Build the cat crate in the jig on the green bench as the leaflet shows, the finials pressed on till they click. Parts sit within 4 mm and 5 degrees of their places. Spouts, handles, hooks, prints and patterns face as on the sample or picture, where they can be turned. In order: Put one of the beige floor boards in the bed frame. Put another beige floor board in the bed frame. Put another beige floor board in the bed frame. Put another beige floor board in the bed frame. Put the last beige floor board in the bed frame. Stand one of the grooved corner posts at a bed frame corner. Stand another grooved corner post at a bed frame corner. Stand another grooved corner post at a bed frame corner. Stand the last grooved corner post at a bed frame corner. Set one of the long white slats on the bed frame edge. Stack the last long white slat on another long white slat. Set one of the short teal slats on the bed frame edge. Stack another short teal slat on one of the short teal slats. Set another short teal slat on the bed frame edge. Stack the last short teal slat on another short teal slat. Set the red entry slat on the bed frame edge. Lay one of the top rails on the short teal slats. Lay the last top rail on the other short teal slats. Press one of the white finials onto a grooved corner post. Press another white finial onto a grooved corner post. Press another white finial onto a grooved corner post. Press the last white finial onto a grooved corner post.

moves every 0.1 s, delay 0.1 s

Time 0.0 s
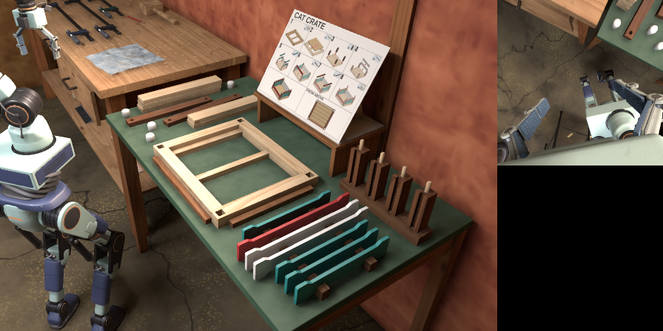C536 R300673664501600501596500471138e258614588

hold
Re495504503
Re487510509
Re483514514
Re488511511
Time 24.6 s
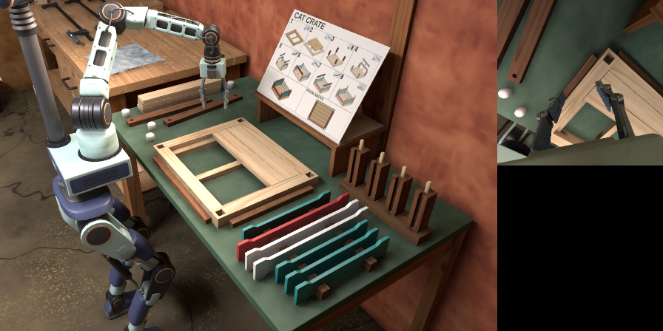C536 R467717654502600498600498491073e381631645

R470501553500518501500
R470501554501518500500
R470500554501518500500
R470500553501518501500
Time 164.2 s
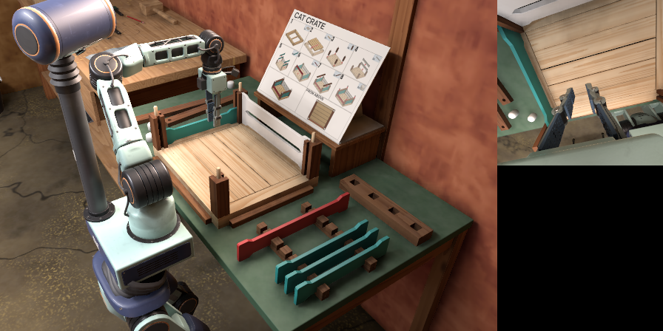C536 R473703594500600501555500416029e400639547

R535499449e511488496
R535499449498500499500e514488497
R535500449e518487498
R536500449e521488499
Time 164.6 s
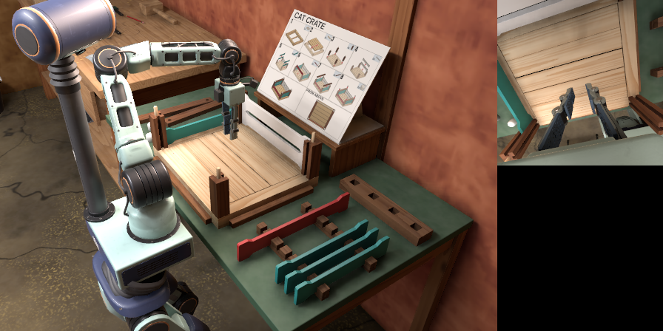C536 R488703572500600500555500416029e405633545

R536499448e525488499
R536499449e528488498
R535499450e530488497
R535500449e533488496
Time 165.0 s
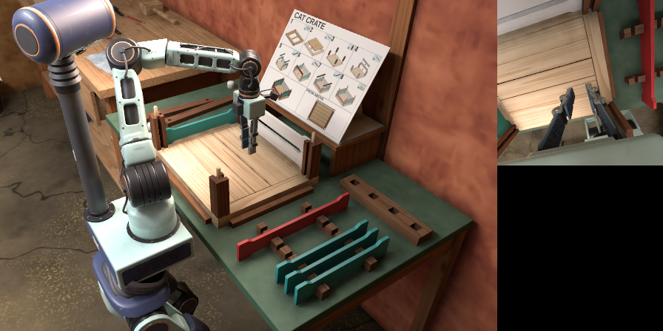C536 R504703550500600499555499416029e416627544

R535500449e536488495
R536500449e538489493
R536499449e540490491
R535499449e541492489
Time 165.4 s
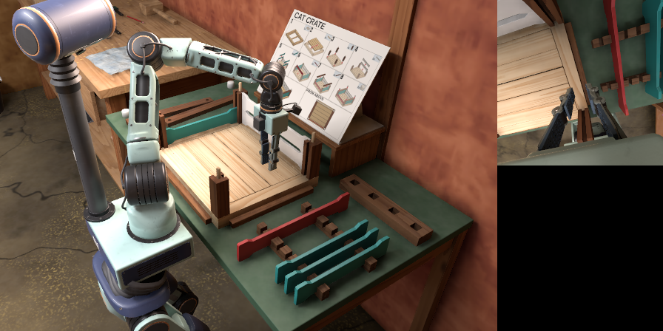C536 R520703528500600499555499416029e432621541

R535500449e543494488
R536500449e544496486
R535501450e544498484
R536504449e545501483
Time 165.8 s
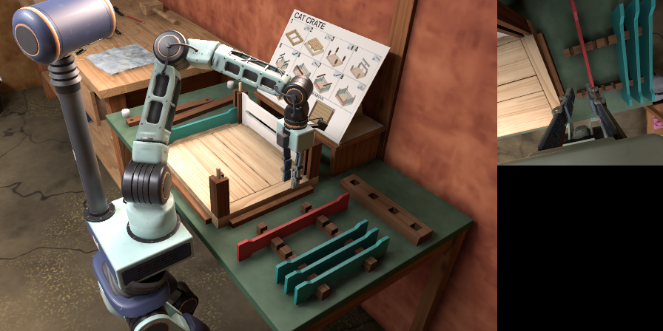C536 R535703506500600499555499416029e452618536

R535516450500499498500e548507483
R534529451
R531540457
R526546464e546527492
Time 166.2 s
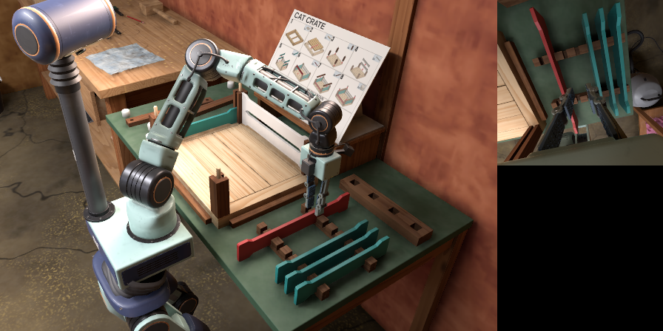C536 R550712484500600499556499417029e474621528

R516547476499501499500e539543511
R508545487e533559528
R503536496e522554527
R501528499e512539518
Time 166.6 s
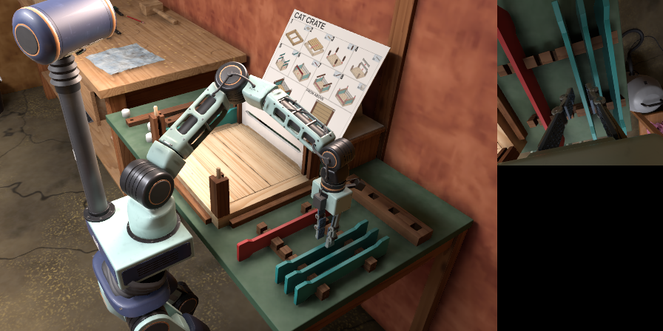C536 R557731475500600498555498417029e492639531

R499517499e506522509
R499509500e503511504
R500504501e501504502
Re500500500
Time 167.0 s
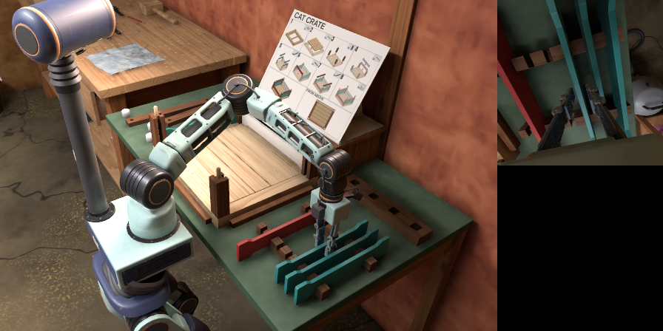C536 R557738475501600498555498417029e496650536

hold
hold
hold
R500500500500500500471
hold
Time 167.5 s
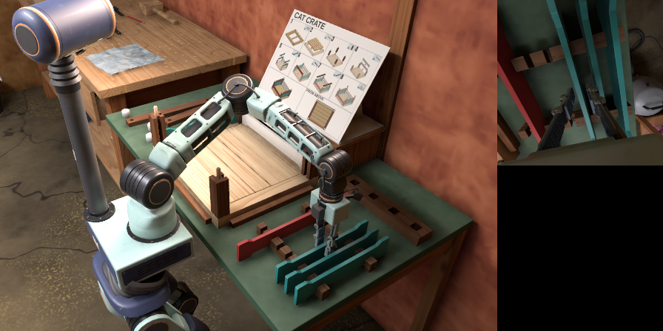C536 R557738475501600498555498417029e496650536

hold
hold
hold
hold
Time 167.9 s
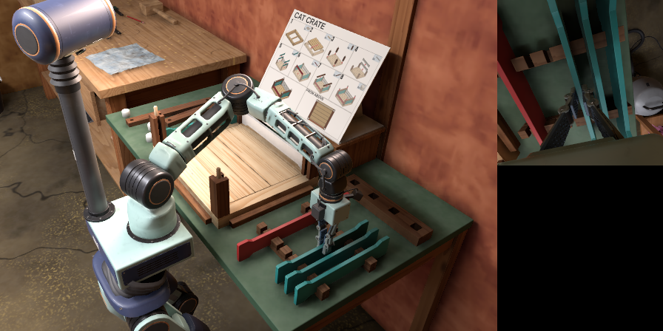C536 R557738475501600498555498417010e496650536

R500496500
R500488500
R500475500e496492498
R501461500e494486497
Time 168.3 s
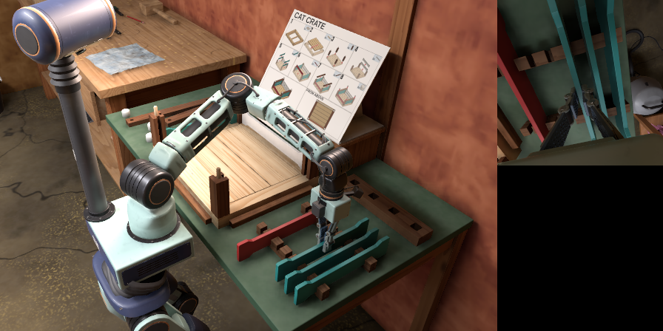C536 R557734475501600498555498417010e495649536

R500451501e491481496
R498448503e489480496
R493447512e482479501
R485447526e471479509
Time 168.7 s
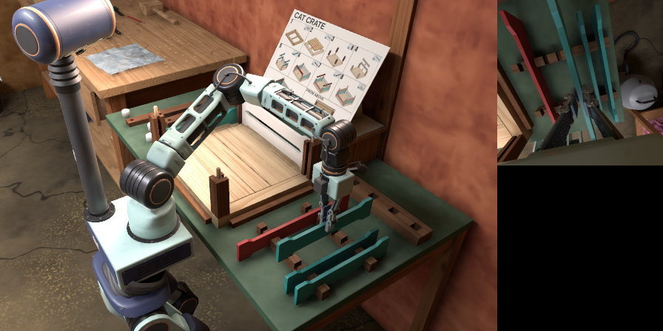C536 R556713476501600498555497417010e491642535

R477447539500500500500e460481517
R471447548e453484521
R468449552499500500500e451488521
R467451555e448486515
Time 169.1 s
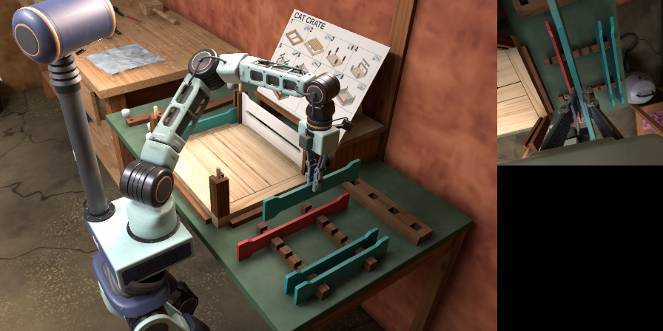C536 R545690493503600497555496416010e474634541

R467462555e448485508
R467476554500500501500e452494511
R466488554500500500500e456505516
R467497555499500500500e454503510
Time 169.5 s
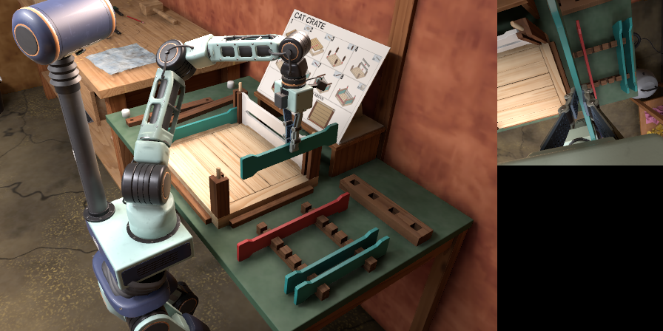C536 R530675516504600496555495416010e452629547

R467500555e454502505
R466501554e456499499
R467501554500500500500e460501499
R466500555e463499495
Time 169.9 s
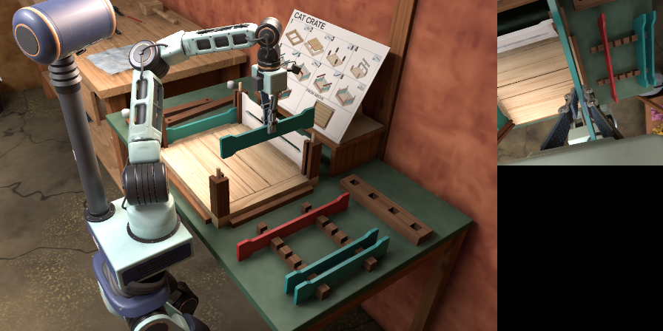C536 R515675540504600495554493416010e432631550

R466500555500499500500e468501496
R466500554500499500500e472498493
R467501554500500500500e478500495
R467501554500500500500e483501496
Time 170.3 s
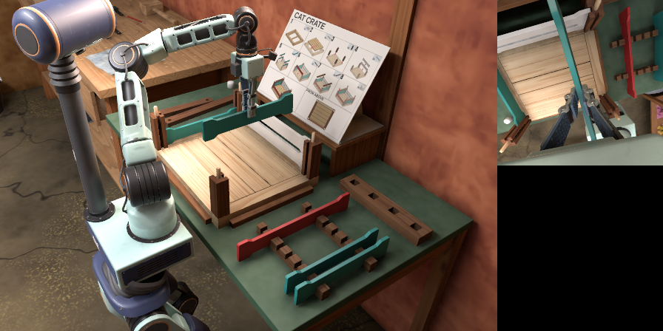C536 R500675563506600494555492417010e417631548

R467500554500500500500e488500496
R467499554500500500500e493502499
R467500554500500500500e498500499
R467501554500500500500e502503503
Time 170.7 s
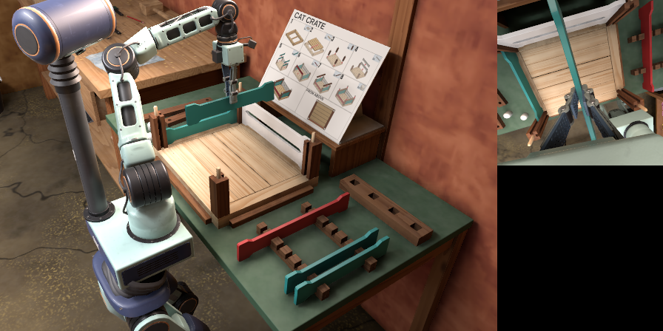C536 R485675586507599492554490417010e412632547

R467500554500500500500e508504505
R467500554500500500500e514506508
R469500553
R469502552
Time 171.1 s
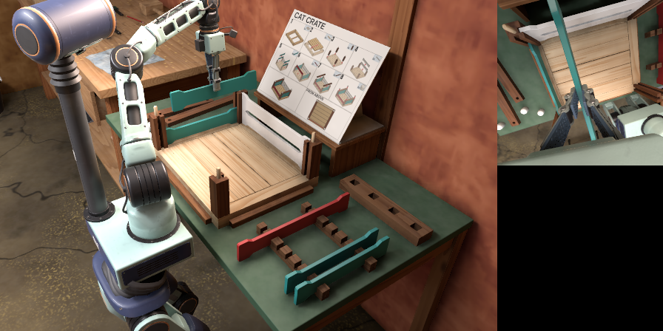C536 R470675610508599490554488417010e415634550

R471508549500500500500
R475518543
R480526536
R487528525
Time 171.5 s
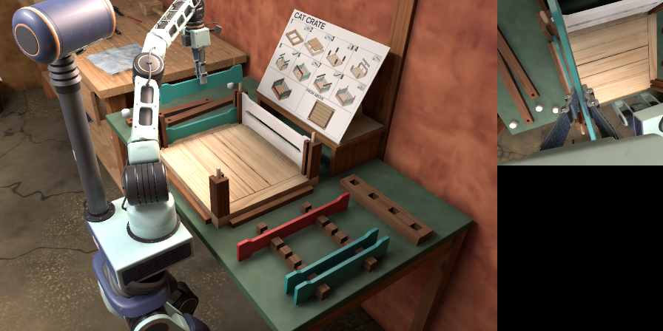C536 R457681630509599489554486417010e427643558

R493525514
R498518506
R500509502
hold
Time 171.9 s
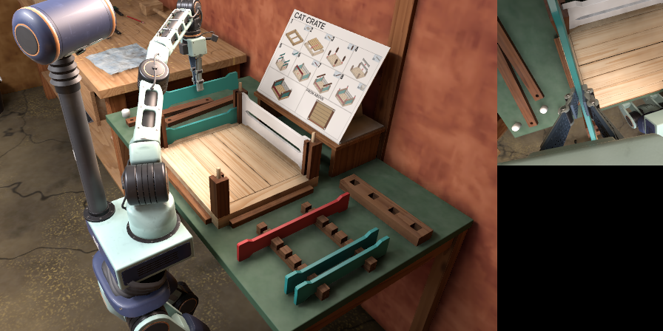C536 R454690635508599490554487417010e430650561

R501501499
hold
hold
hold
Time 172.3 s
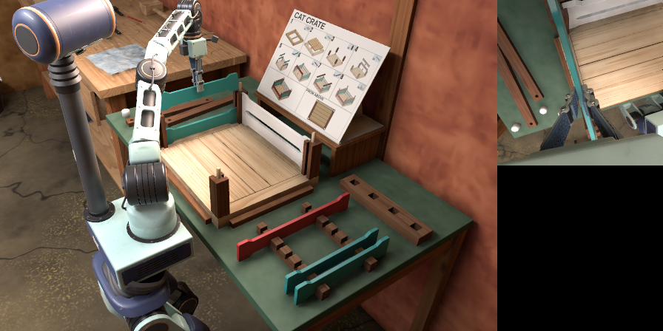C536 R454690635508599490554487417010e428650561

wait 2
R500504501498500499500
R499508501498499499500
R499509501
R499505500499500500500
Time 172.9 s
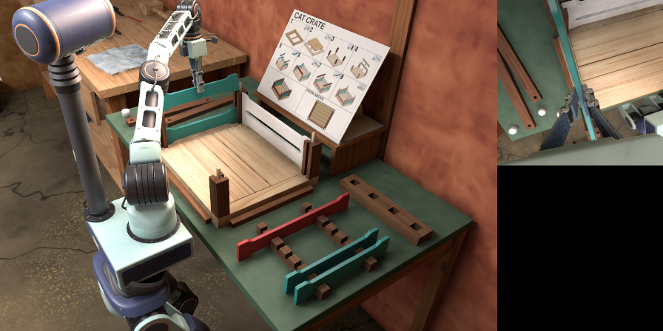C536 R454692635509599489555485417010e430651562

R500502500
R500502501500500500500
R499501501501500501500
R499502501502500501500
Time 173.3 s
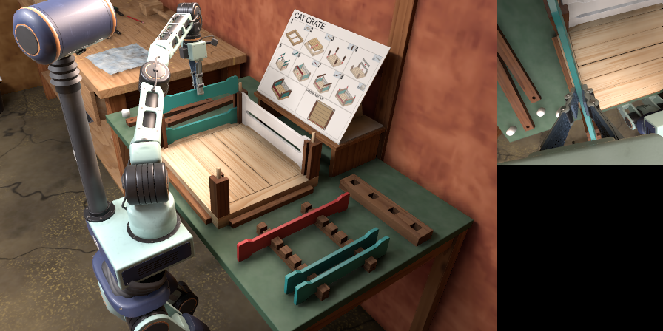C536 R454694635509599488555485418010e430652563

R500503499505500502500
R501505497506500503500
R501508496506500503500
R502514497505500502500
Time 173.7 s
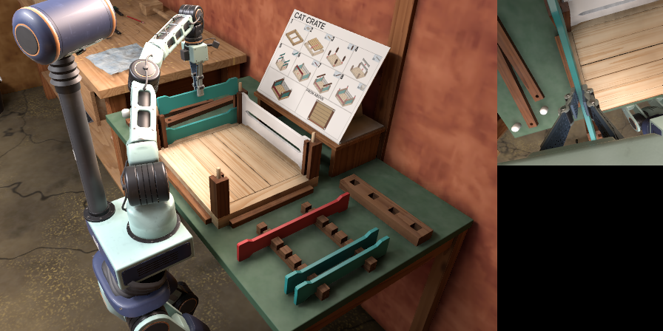C536 R454695635505600494555492417010e422649560

R501520498
R500525499
R500527500
R500523500
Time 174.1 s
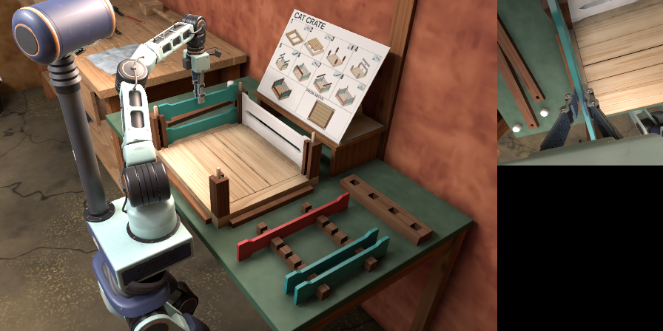C536 R455703634503600499555497417010e414649559

R500515499
R501509499
R500504499
hold
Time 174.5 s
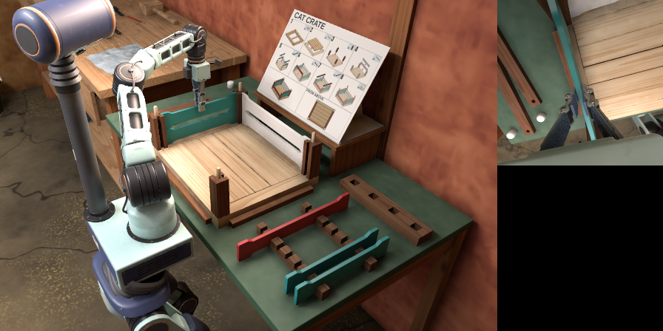C536 R455711634503600499555497417010e411652559

hold
R500500500500500500500
hold
hold
hold
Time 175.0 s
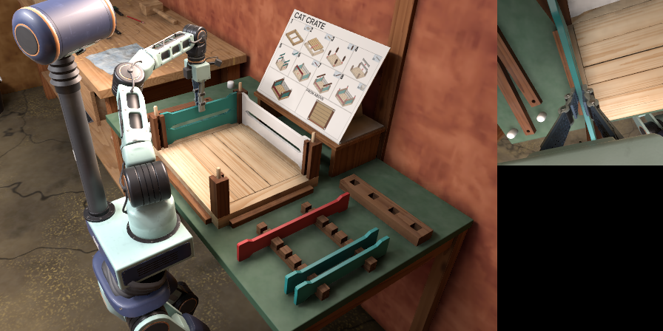C536 R455711634503600499555498417010e411652559

R500500500500500500513
hold
hold
hold
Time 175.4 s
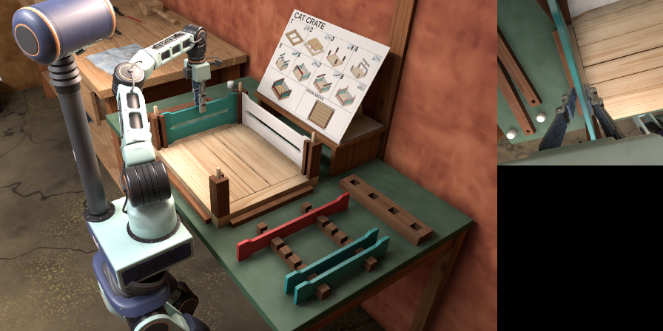C536 R455711634503600499555498417023e411652559

R500497500
R500491500499500500500
R501483500
R501476500500500500500
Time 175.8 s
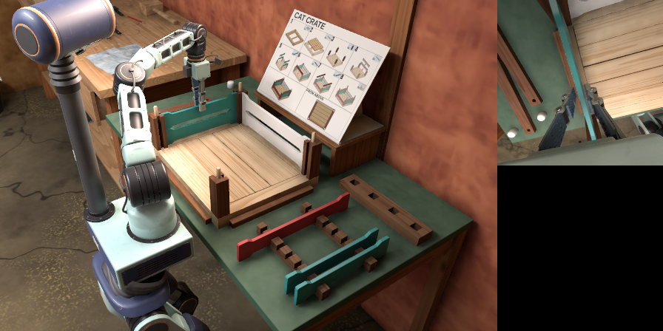C536 R455708634503600498556497417023e412651559

R501475500
R500481500
R500488500
R500495500
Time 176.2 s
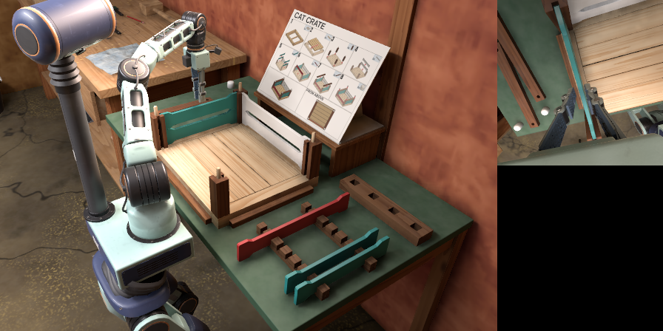C536 R455699634503600499555497417023e416648558

hold
hold
hold
R500500500
B500496500
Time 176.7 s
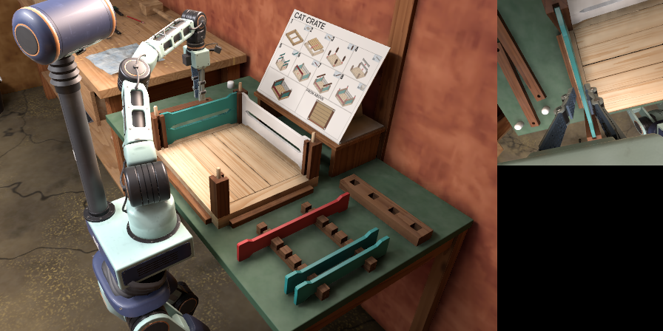C536 R455698634503600499555497417023e416647558

B499489500
B499482500
B498479501
B499483501
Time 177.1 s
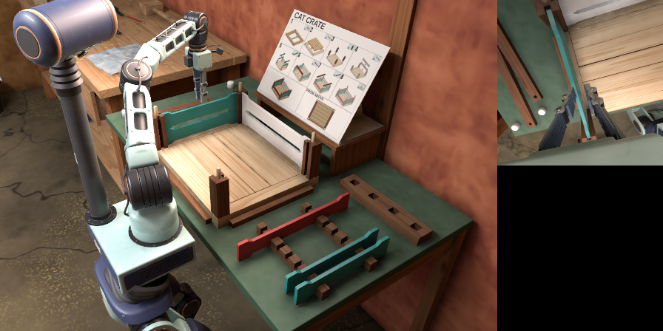C536 R458698629503600498555497417023e418648555

hold
hold
hold
hold
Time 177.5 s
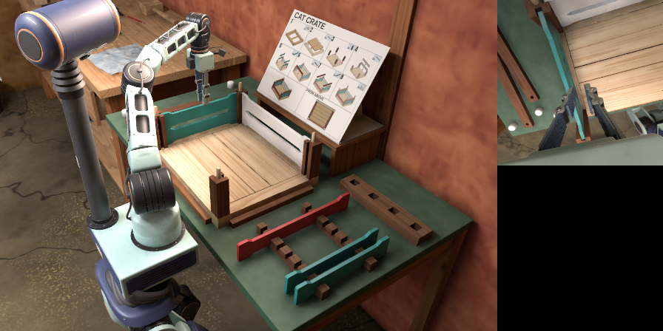C536 R459698627503600499556497417023e420647551

hold
hold
hold
Re499504502
R501500500e497512505
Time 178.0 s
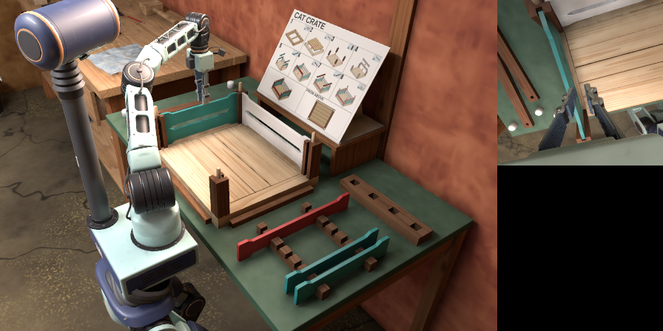C536 R459698627503600499556497417023e420647551

Re496517507
Re498519508
R501500500e500520508
Re501520507
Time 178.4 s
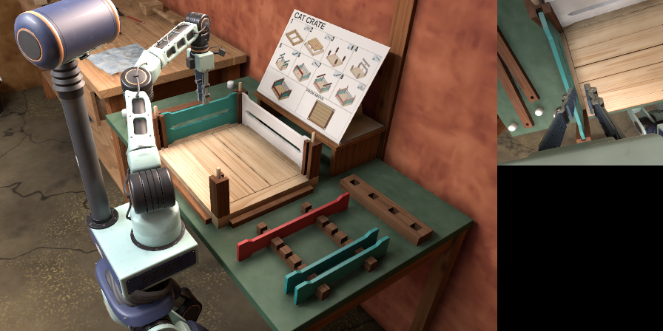C536 R459698627503600499556497417023e419654554

Re502520507
Re504520507
R501500500500500500506e505516506
R501495500e506505503
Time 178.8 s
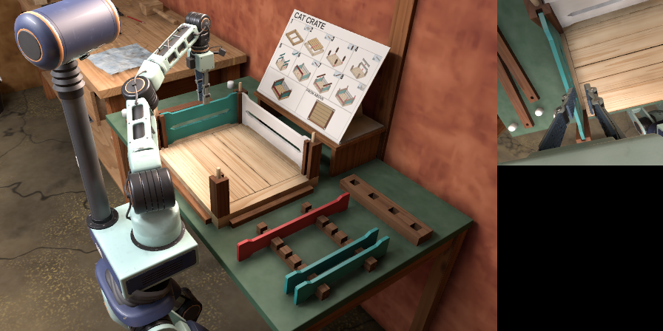C536 R459698627503600499556497417023e420663557

R501487499e506492499
R505480491e502482496
R511475481e496478493
R519479469e487480490
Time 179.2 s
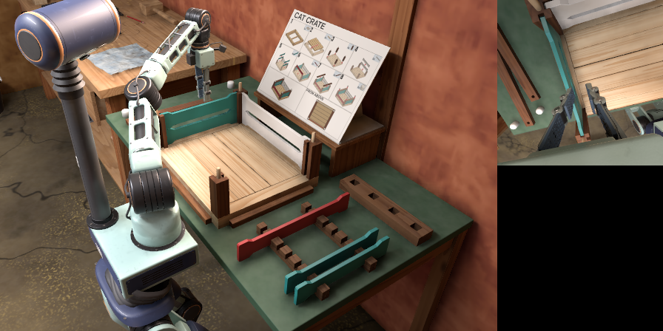C536 R460693626503600498556497417029e421661557

R526490458e481485490
R530498452e482490491
R532500449499500500500e486486490
R533500447
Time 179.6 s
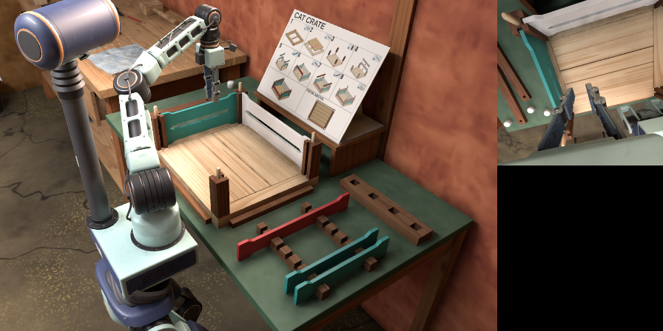C536 R470687609502600500556498417029e414654552

R533500446
R534500447
R534499448e507495500
R534500447e511495501
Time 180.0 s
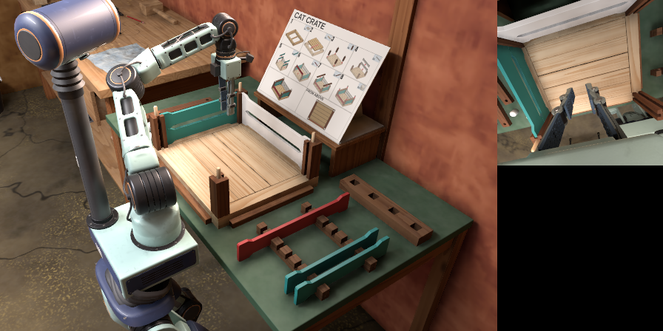C536 R485687586502600500556499417029e412648549

R534500448e514493500
R534499447e518490500
R534499447e521489500
R534499448e524488499
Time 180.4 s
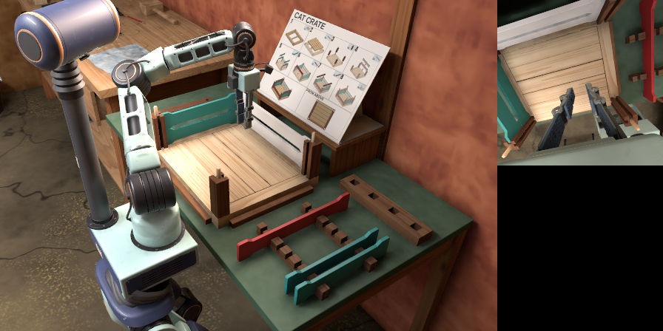C536 R500687564501600499556499417029e418645549

R534500448e528488498
R533499448e530488497
R533499447e533487495
R533500448499500500500e535487493
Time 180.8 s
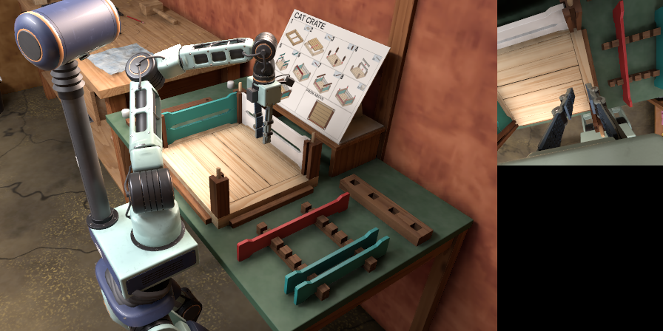C536 R514687541501600499556499417029e430639548

R534500448e538487491
R534499449e539487489
R532499449e540488487
R533504449e541491485
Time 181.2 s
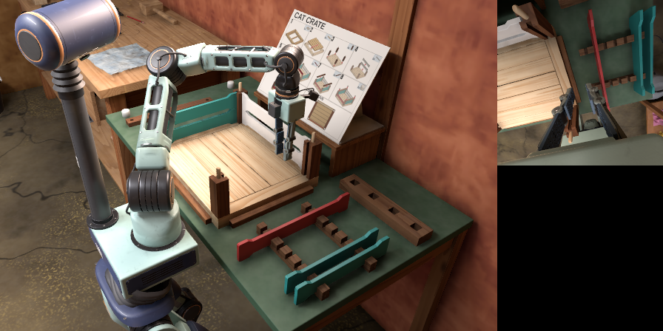C536 R529687519500600499556499417029e447632544

R533512449e542494484
R533525448e544500484
R532537448e546506485
R532546449e548511484
